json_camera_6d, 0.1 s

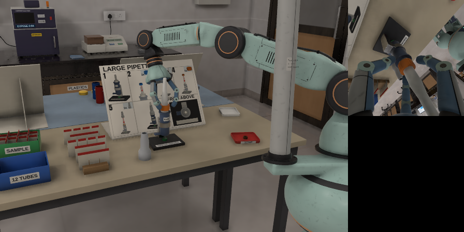R -37 -40 1271, 22 97 -6, 47 -16 -87, 52, tips 0 -34 146, 29 17 147, -29 17 147. Base. Camera 555, 1 -94 -35
{"arm": {"position": [-0.037, -0.040, 1.271], "rotation": [0.855, -0.162, 0.492, 0.470, -0.160, -0.868], "gripper": 0.052, "thumb": [0.000, -0.034, 0.146], "index": [0.029, 0.017, 0.147], "middle": [-0.029, 0.017, 0.147]}, "base": [0.000, 0.000, 0.000]}

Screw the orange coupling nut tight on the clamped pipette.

{"arm": {"position": [-0.037, -0.040, 1.271], "rotation": [0.857, -0.162, 0.489, 0.467, -0.160, -0.870], "gripper": 0.049, "thumb": [0.000, -0.032, 0.146], "index": [0.027, 0.016, 0.147], "middle": [-0.027, 0.015, 0.147]}, "base": [0.000, 0.000, 0.000]}
